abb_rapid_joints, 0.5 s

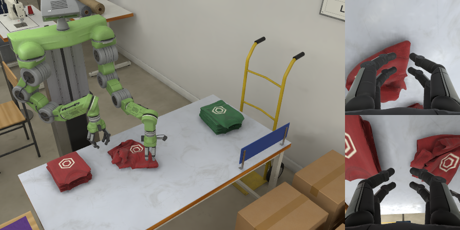R joints -33 -39 77 83 112 153 58, 364 -24 155, 11 2 -99, 1 100 2, 32, tips 19 -24 146, 18 24 146, -18 24 147, -18 -24 147. L joints 0 -5 62 46 138 127 -81, 540 184 77, 3 -5 -100, 80 -59 5, 27, tips 19 22 146, 18 -21 147, -18 -21 147, -18 21 146. Torso joints 736. Base. Camera 1750 -541 1322, -67 48 -57, 59 81 -1
T_ROB_R: MoveAbsJ [-33.4,-39.1,76.8,83.1,112.5,153.5,57.8], vmax, fine, tool0;
T_ROB_R: g_MoveTo 32.1;
T_ROB_R: Set_thumb [18.6,-24.1,146.4];
T_ROB_R: Set_index [18.4,24.0,146.5];
T_ROB_R: Set_middle [-18.4,23.9,146.5];
T_ROB_R: Set_ring [-18.4,-23.9,146.5];
T_ROB_L: MoveAbsJ [0.0,-5.1,62.4,45.9,138.0,126.9,-80.8], vmax, fine, tool0;
T_ROB_L: g_MoveTo 26.9;
T_ROB_L: Set_thumb [18.7,21.8,146.5];
T_ROB_L: Set_index [18.4,-21.2,146.6];
T_ROB_L: Set_middle [-18.4,-21.0,146.6];
T_ROB_L: Set_ring [-18.4,21.0,146.4];
Set_torso [735.8];
Set_base [0.0,0.0,0.0];

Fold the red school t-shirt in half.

T_ROB_R: MoveAbsJ [-33.5,-39.1,76.8,83.1,112.5,153.4,57.8], vmax, fine, tool0;
T_ROB_R: Set_thumb [18.6,-24.3,146.4];
T_ROB_R: Set_index [18.4,23.8,146.9];
T_ROB_R: Set_middle [-18.4,23.8,146.8];
T_ROB_R: Set_ring [-18.4,-23.9,146.2];
T_ROB_L: MoveAbsJ [-4.9,-3.3,57.0,44.8,138.1,122.0,-76.4], vmax, fine, tool0;
T_ROB_L: g_MoveTo 28.3;
T_ROB_L: Set_thumb [18.7,22.3,147.2];
T_ROB_L: Set_index [18.4,-22.7,147.0];
T_ROB_L: Set_middle [-18.4,-21.7,147.0];
T_ROB_L: Set_ring [-18.4,22.0,146.7];
Set_base [-0.1,0.2,0.0];
